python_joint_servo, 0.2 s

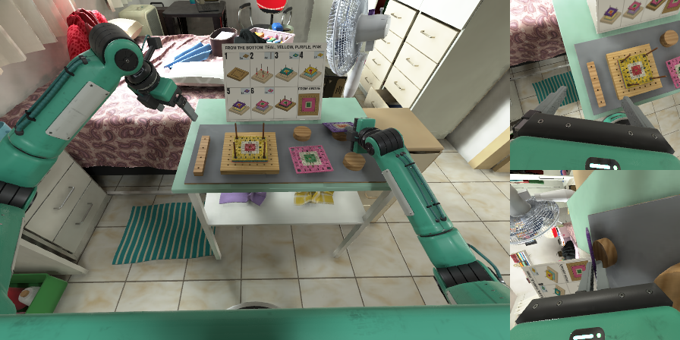R joints 25 35 -16 100 23 -54 -69, 745 -363 68, 88 4 -48, -48 -2 -88, 7. L joints 67 41 -46 105 67 -98 -155, 648 213 221, 39 -19 -90, -43 -90 1, 108. Torso joints 530. Base. Camera 133 -1 558, 65 -1 -76, -2 -100 0
right.servo_j([0.443, 0.619, -0.282, 1.738, 0.397, -0.939, -1.209])
right.gripper.move(0.007)
left.servo_j([1.176, 0.715, -0.806, 1.837, 1.170, -1.711, -2.704])
left.gripper.move(0.108)
torso.move(0.530)
base.move(0.000, 0.000, 0.000)

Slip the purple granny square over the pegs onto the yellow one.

right.servo_j([0.380, 0.583, -0.245, 1.796, 0.285, -0.819, -1.167])
right.gripper.move(0.000)
left.servo_j([1.176, 0.716, -0.805, 1.840, 1.171, -1.712, -2.703])
base.move(0.000, 0.000, -0.001)
